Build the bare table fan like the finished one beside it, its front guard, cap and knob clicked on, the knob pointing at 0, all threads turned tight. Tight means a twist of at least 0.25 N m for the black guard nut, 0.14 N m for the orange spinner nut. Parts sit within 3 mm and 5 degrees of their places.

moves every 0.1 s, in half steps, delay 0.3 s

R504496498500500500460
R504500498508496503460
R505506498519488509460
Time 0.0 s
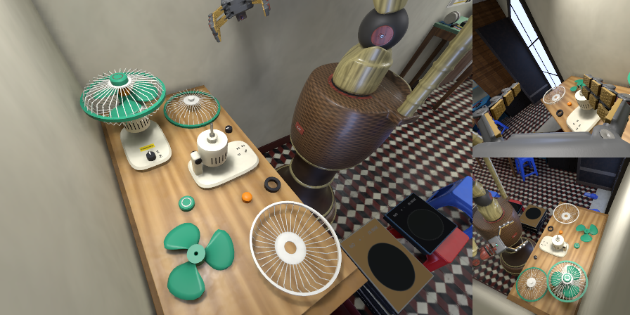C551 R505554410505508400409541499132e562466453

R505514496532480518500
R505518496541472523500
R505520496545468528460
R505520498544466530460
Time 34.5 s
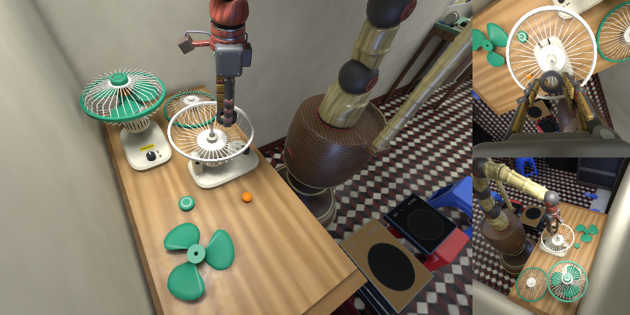C551 R497586358500600501489499599051e585492410

R461526502498480501500
R481540502499486503500
R495550502499492503500
R501554502
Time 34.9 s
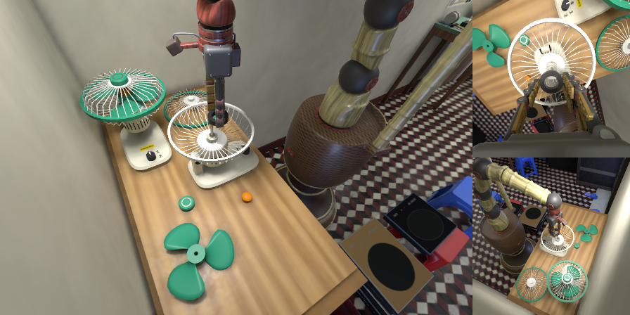C551 R490587358500600501480499598051e580494408

R499548503
R499536503
R502522504
R503508503
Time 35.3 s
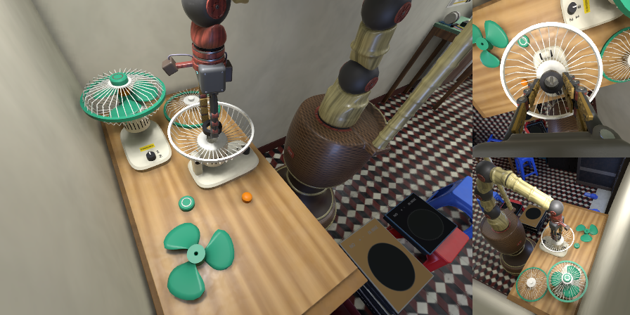C551 R488597357499600500473499596051e576496406

hold
hold
R503498501500546500500
R503498501500592500500
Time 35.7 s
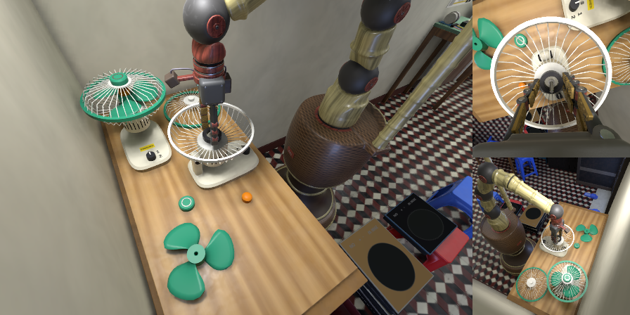C551 R487603358499600500474499596052e575497406

R503498501500616500500
R503498501499618503500
R503498501499620503500
R503498501499620503500
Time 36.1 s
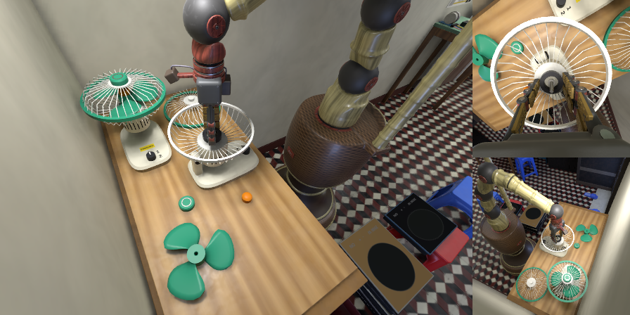C551 R487603358499600500503500600051e574497406

R503498501498620501500
R503498501498618501500
R503498501496618502500
R503498501497618503500
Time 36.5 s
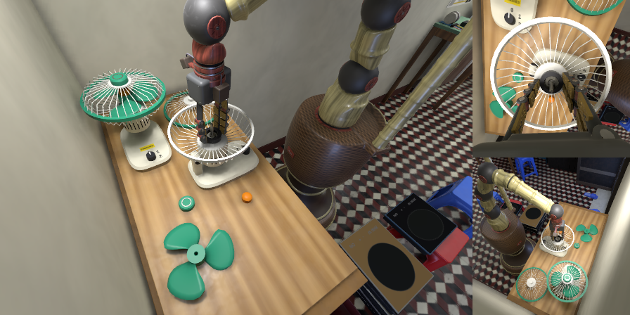C551 R487603358499600501575500566051e575497405

R502498499499620503500
R502498499499620503500
R502498499500620504500
R500498500500618504500
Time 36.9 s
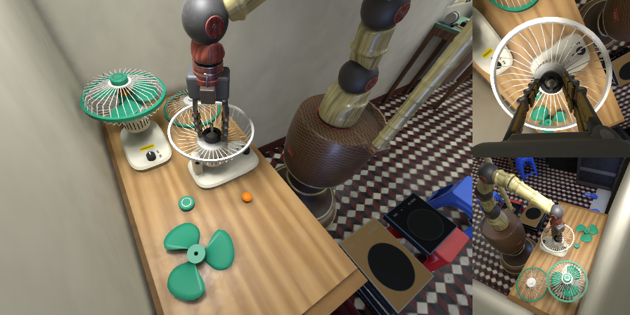C551 R487603358500600501599500490051e574498405

R500496500500618504500
R500496500500620504500
R500496500500620504500
R500496500500620504500
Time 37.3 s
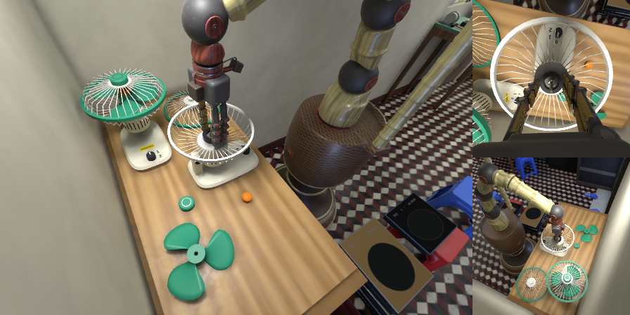C551 R487603358500600501560501420051e574498405

R500496500501618502500
R501496502501618502500
R501496502499620503500
R501496502499620503500
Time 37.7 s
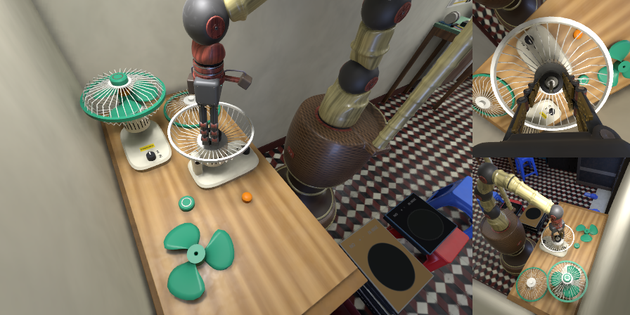C551 R487604358499600500481500402051e574498406

R501496502499618503500
R501496502499618503500
R501496502499618503500
R501496502500618504500
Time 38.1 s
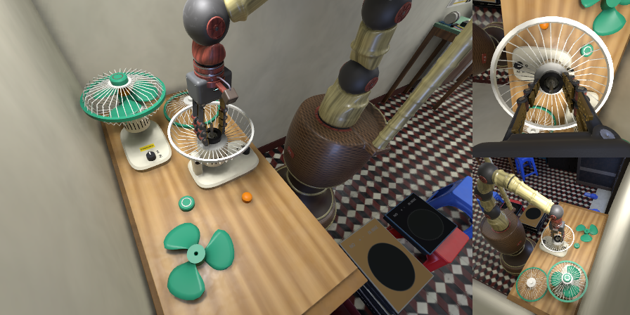C551 R487604358499600501415500447051e574498406

R501496502500618504500
R501496502500610504500
R502494504499572503500
R502494504501530502500
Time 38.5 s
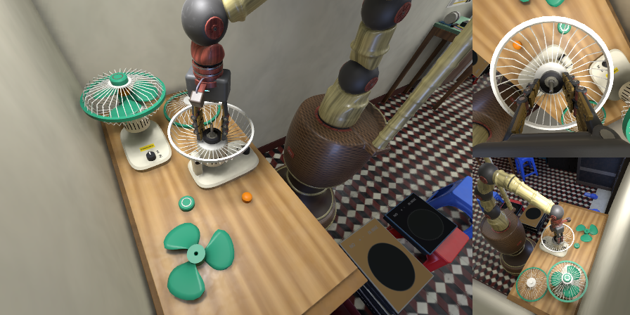C551 R487604357500600500404500527051e574498405

hold
hold
R503494503501500502514
R503494503501498502500
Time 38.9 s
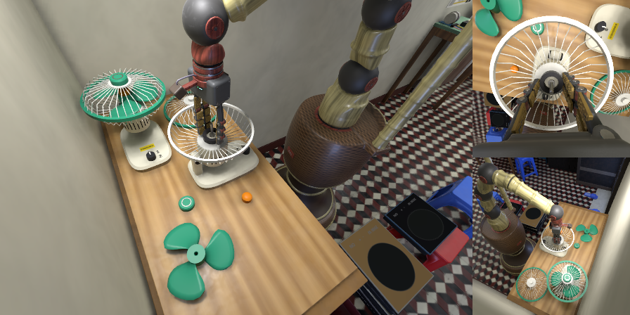C551 R487604357500600500430500572051e574498406

hold
hold
R501498502
R499500503500494500500
R499498503500458500500
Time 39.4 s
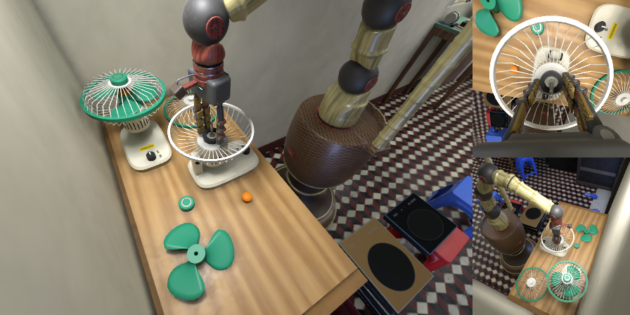C551 R487604358499600500430499571056e575498406

R502496504500418500500
R503496503502394499500
R503498503502390499500
R501498502499390498500
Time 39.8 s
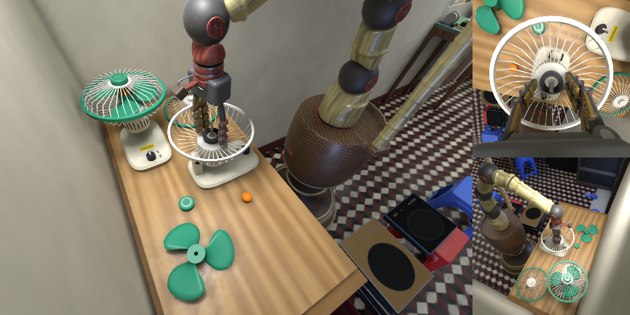C551 R487604357499600500423499564066e575498406

R501496502499392498500
R502496504499392498500
R502496504502390499500
R502496504502390499500
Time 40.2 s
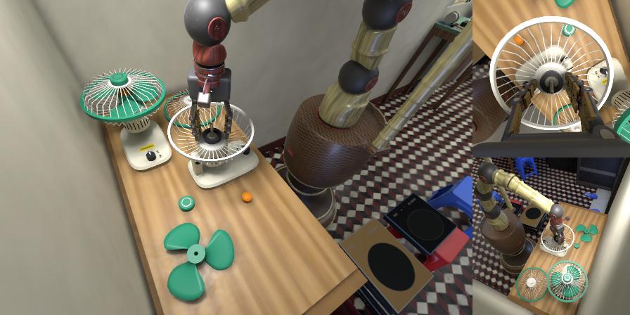C551 R487604357499600501400499493066e575498406

R501496502500390500500
R501498502499392498500
R502498504501392497500
R502496504501390497500
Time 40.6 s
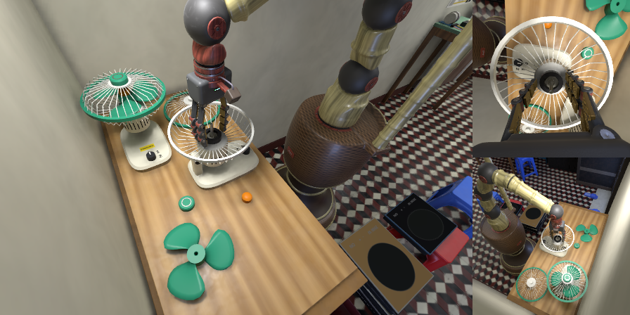C551 R487604358499600501433500426066e575498406

R501496502500390500500
R501496502500390500500
R502496504500392500500
R502496504501392497500
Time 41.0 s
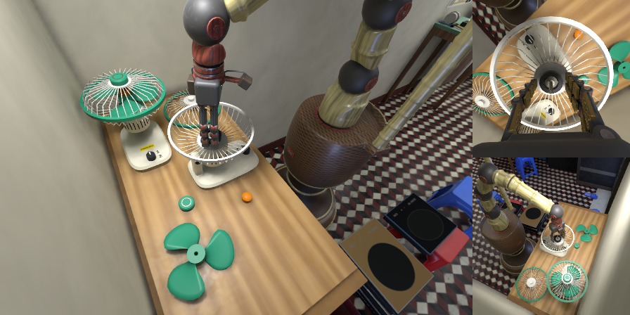C551 R487604357499600501503501400066e575498406

R501498502501390497500
R501498502502390499500
R501498502500390500500
R502496504499392498500
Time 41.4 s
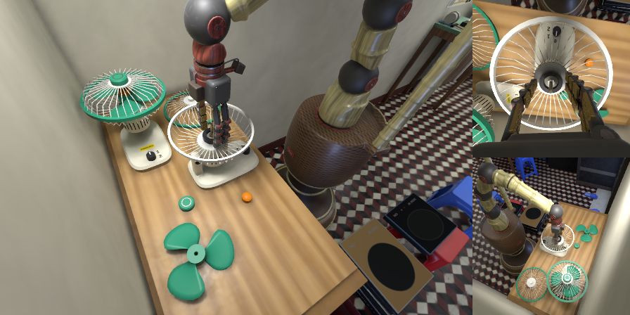C551 R487603358499600500571501430066e575498406

R502496504499392498500
R501496502500390500500
R501496502500396500484
R503496503500432500500
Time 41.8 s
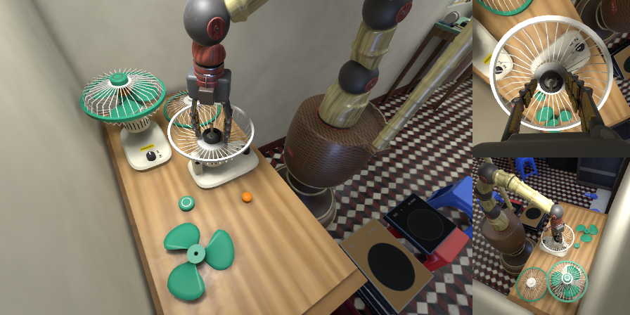C551 R487604357499600501600501499066e575498406

R502496504500472500500
Re488498492
hold
hold
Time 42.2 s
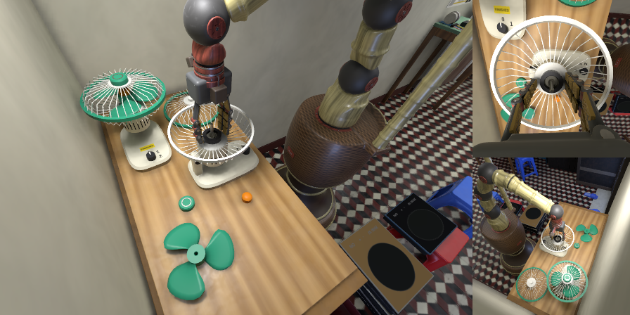C551 R487604357499600500579501562065e575498406

R501498502500500500495
hold
R501498502500508500500
R501498502500544500500
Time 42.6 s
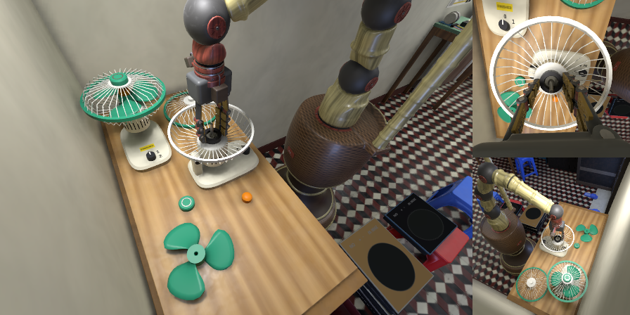C551 R487603358499600501577501563052e575497406

R501498502500582500500
R501498502498604501500
R501498502499610503500
R501498502499610503500
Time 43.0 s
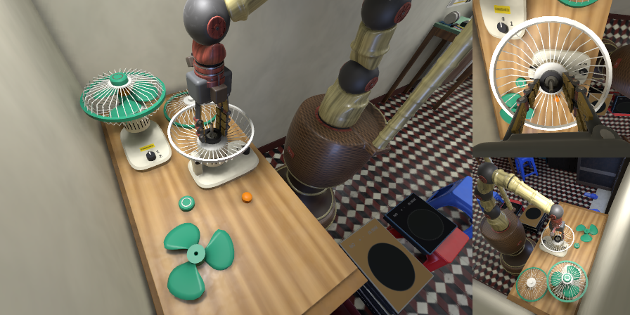C551 R487603358499600501584501554052e574498406

R501498502499610503500
R501498502499610503500
R502498504499610503500
R502498504499610503500
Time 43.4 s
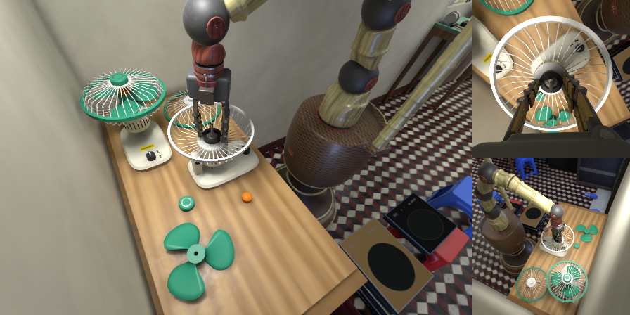C551 R487604357499600501598501483052e574498405

R503498503499610503500
R503498503499610503500
R503498503501610502500
R503498501501610502500
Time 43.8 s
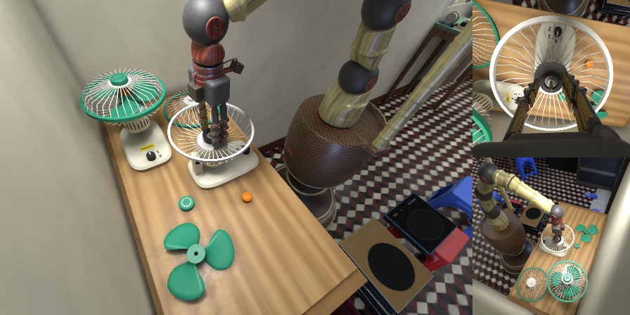C551 R487604357499600500559501419051e574498406

R503498501501610502500
R503498501501610502500
R503498501499610503500
R503498501499610503500
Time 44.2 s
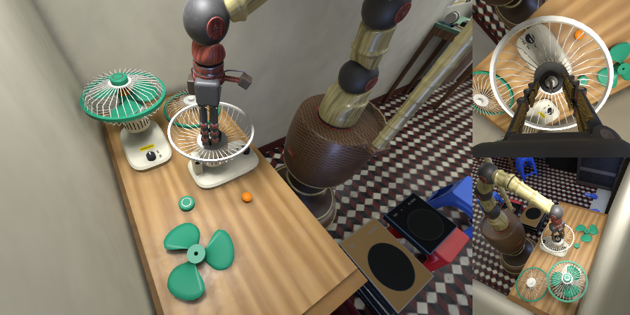C551 R487604358499600500485500401051e574498406

R503498501498610501500
R503498501498610501500
R503498501499610503500
R503498501499610503500
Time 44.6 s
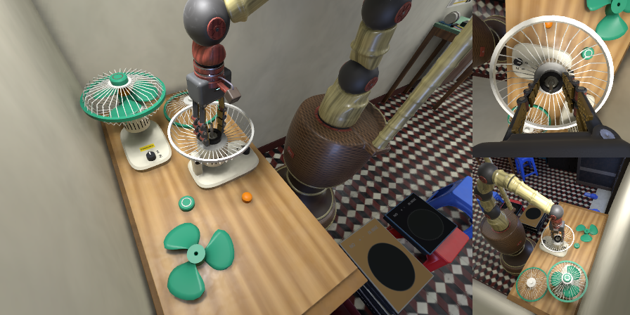C551 R487604358499600501421500439051e575498406

R503498501499610503500
R501498502500610504500
R501498502500602504500
R501498502500566504500
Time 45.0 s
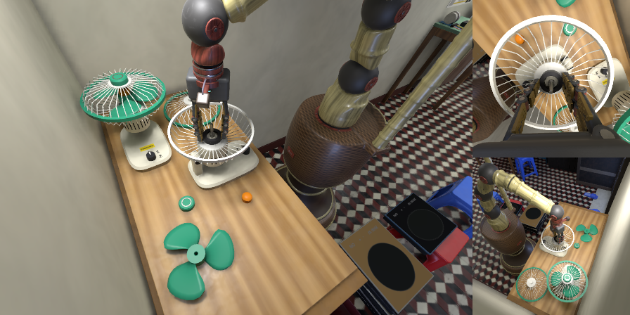C551 R487604358500600501401500512051e574498405

R501498502499528503500
hold
hold
R501498502501498502514
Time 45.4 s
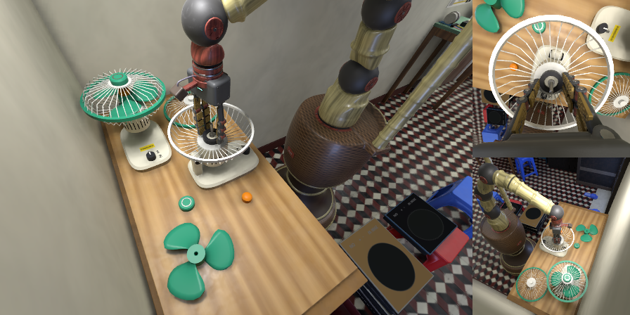C551 R487604358500600500429500570051e574498405

hold
hold
hold
hold
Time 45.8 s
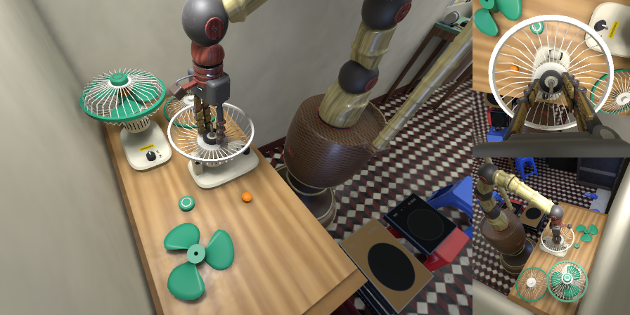C551 R487604358500600500430500572051e574498405

R502496504499492503500
R501496502500458500500
R503496501500418500500
R501498502499396498500
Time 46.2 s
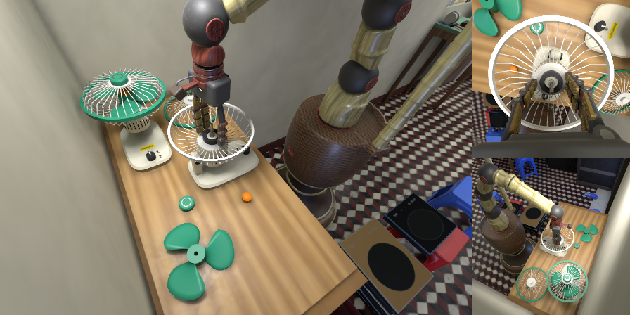C551 R487604358499600501430499571065e574498405

R502498504499390498500
R502496504502390499500
R502496504502390499500
R503496503500390500500
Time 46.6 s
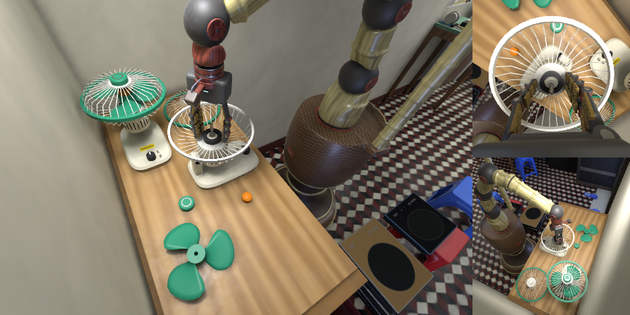C551 R487604357499600500403499523065e574498406

R502498504499392498500
R501496502499392498500
R501496502501390497500
R501496502502390499500
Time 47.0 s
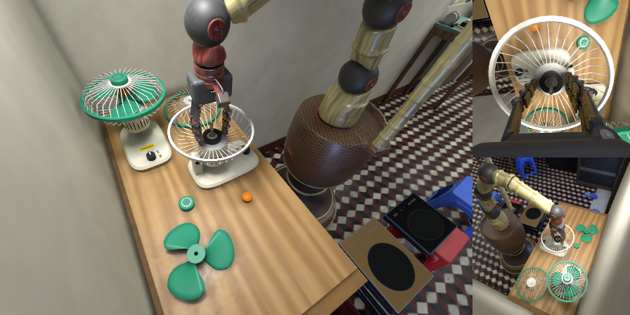C551 R487604357499600500414499448065e575498406

R502498504502390499500
R502496504499390498500
R502496504499392498500
R501496502500392500500
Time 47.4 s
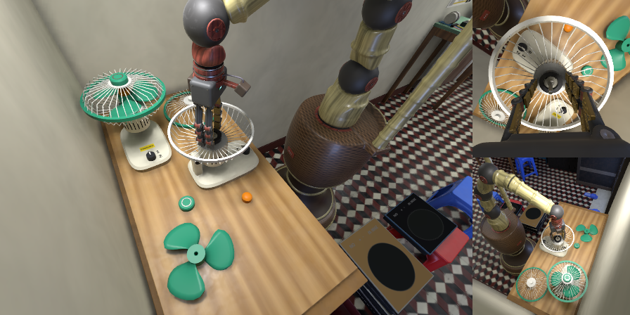C551 R487604357499600501474500403065e574498405

R501498502500390500500
R501498502502390499500
R502496504501390497500
R502496504501392497500
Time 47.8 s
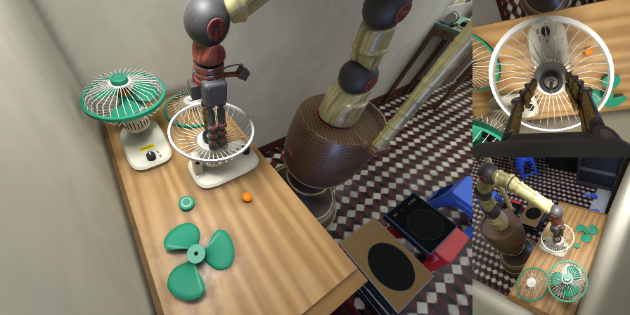C551 R487604357499600500548501413065e575498406

R502496504499392498500
R501498502500390500500
R501496502500390500500
R503496501500390500500
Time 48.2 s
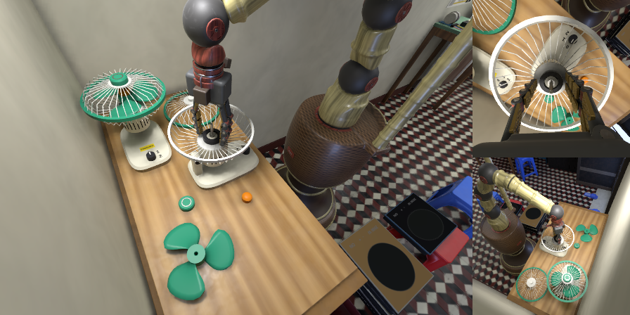C551 R487604358499600501596501471065e574498406

R502496504499398498484
R502498504500432500500
R501496502500472500500
R503496501
